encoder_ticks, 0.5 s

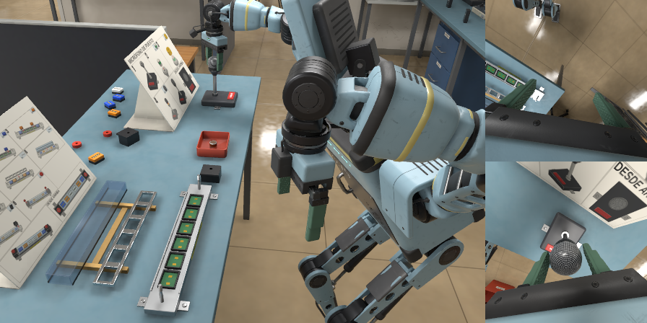R joints 44 117 -23 65 -62 91 -52, 325 -743 1020, 1 -2 -100, 34 -94 2, 63. L joints 16 136 41 90 -45 103 -151, 440 345 1174, 0 0 -100, 0 100 0, 110. Torso joints 326. Base. Camera 679 820 1604, -25 -80 -55, -96 28 1
2545,3380,1785,2791,1342,3084,1452,63,2228,3594,2515,3073,1535,3217,331,110,326,0,0,2048

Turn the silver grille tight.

2589,3331,1832,2790,1261,3136,765,63,2228,3594,2515,3073,1535,3217,331,110,326,0,0,2048
